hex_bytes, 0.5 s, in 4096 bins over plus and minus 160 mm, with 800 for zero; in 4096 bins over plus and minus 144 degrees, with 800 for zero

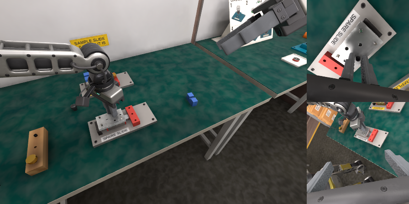R 145 131 282, -74 67 -1, 31 36 88, 110. L -147 397 329, 0 100 0, -82 0 58, 15. Base. Camera 1283, 0 73 69, 100 0 0

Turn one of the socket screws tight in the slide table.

80080080080080080000080780A8018017FF4C5DDE800800800
